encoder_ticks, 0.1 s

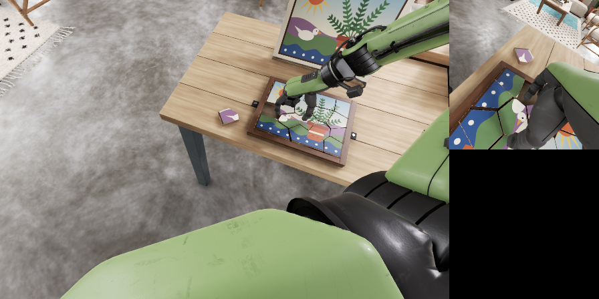R joints -51 123 105 24 83, 405 -315 45, -17 5 -98, 59 81 -5, 42, tips 15 8 125, 15 85 125, 7 44 74, -10 40 66. Torso joints 641. Base. Head -17 64. Camera 108 -20 575, 42 -13 -90, -30 -95 0
1463,3444,3242,2321,2995,42,15,8,125,15,85,125,7,44,74,-10,40,66,641,0,0,2048,1851,2779

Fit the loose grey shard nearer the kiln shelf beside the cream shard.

1464,3478,3248,2282,2999,42,15,8,125,15,84,125,7,44,74,-10,41,66,641,0,0,2048,1851,2779
